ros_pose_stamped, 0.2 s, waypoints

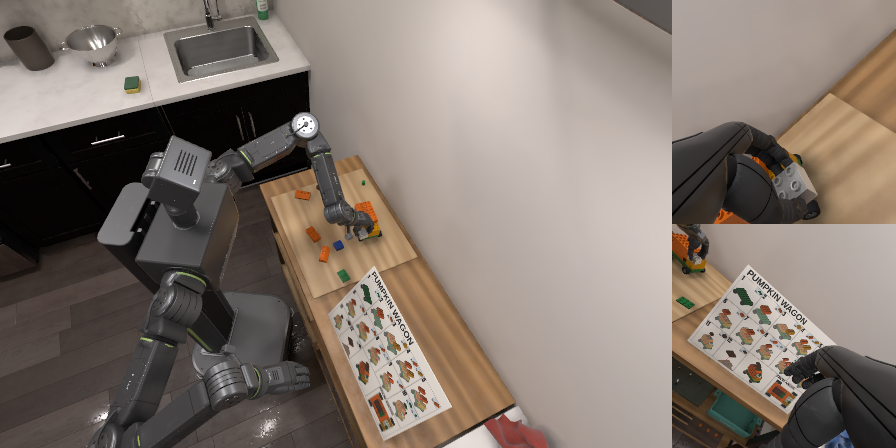R 360 -340 1152, 0 1 -100, 91 42 0, 81, tips 13 -10 103, 18 89 104, 3 90 105, -11 90 102, -24 88 86. L 533 225 934, 3 2 -100, -87 -50 -3, 26, tips 13 -20 104, 20 -59 105, 6 -59 105, -8 -33 49, -18 -33 44. Base. Camera 480 -497 2068, -4 55 -83, 99 10 2
right_pose: {position: {x: 0.3596, y: -0.3395, z: 1.1516}, orientation: {x: -0.537, y: -0.843, z: -0.002, w: 0.002}}
right_gripper: {position: 0.0806}
right_thumb: {thumb_x: 0.0126, thumb_y: -0.0104, thumb_z: 0.1033}
right_index: {index_x: 0.0177, index_y: 0.0890, index_z: 0.1043}
right_middle: {middle_x: 0.0033, middle_y: 0.0896, middle_z: 0.1053}
right_ring: {ring_x: -0.0105, ring_y: 0.0899, ring_z: 0.1022}
right_little: {little_x: -0.0237, little_y: 0.0878, little_z: 0.0858}
left_pose: {position: {x: 0.5326, y: 0.2255, z: 0.9339}, orientation: {x: -0.865, y: 0.502, z: -0.007, w: 0.015}}
left_gripper: {position: 0.0264}
left_thumb: {thumb_x: 0.0126, thumb_y: -0.0200, thumb_z: 0.1041}
left_index: {index_x: 0.0199, index_y: -0.0591, index_z: 0.1053}
left_middle: {middle_x: 0.0057, middle_y: -0.0590, middle_z: 0.1049}
left_ring: {ring_x: -0.0080, ring_y: -0.0331, ring_z: 0.0491}
left_little: {little_x: -0.0178, little_y: -0.0328, little_z: 0.0443}
base: {forward: 0.0000, left: 0.0000, turn_left: 0.000}

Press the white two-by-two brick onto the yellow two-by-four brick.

right_pose: {position: {x: 0.3596, y: -0.3391, z: 1.1517}, orientation: {x: -0.537, y: -0.843, z: -0.001, w: 0.001}}
right_thumb: {thumb_x: 0.0125, thumb_y: -0.0103, thumb_z: 0.1033}
left_pose: {position: {x: 0.5582, y: 0.2616, z: 0.9531}, orientation: {x: -0.836, y: 0.549, z: -0.008, w: 0.014}}
left_gripper: {position: 0.0115}
left_thumb: {thumb_x: 0.0147, thumb_y: -0.0382, thumb_z: 0.0989}
left_index: {index_x: 0.0188, index_y: -0.0497, index_z: 0.1027}
left_middle: {middle_x: 0.0052, middle_y: -0.0484, middle_z: 0.1014}
left_ring: {ring_x: -0.0081, ring_y: -0.0332, ring_z: 0.0489}
left_little: {little_x: -0.0176, little_y: -0.0328, little_z: 0.0439}
base: {forward: -0.0001, left: -0.0001, turn_left: 0.000}
